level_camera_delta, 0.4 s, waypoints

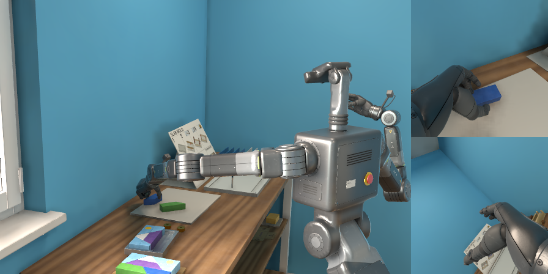R 596 276 2098, -100 -8 0, 3 -28 96, 96, tips 15 -12 123, 21 106 124, 4 106 125, -13 107 122, -28 104 102. L -212 692 1980, 26 82 51, 89 0 -46, 30, tips 15 -16 124, 15 -78 126, 6 -43 74, -10 -40 66, -21 -39 59. Base. Camera 736, 0 21 98, 100 -2 0

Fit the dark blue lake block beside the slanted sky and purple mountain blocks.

R500500500 L502507505500500500501t500500500i499500499m500500500r500500500l500500500 B500500500
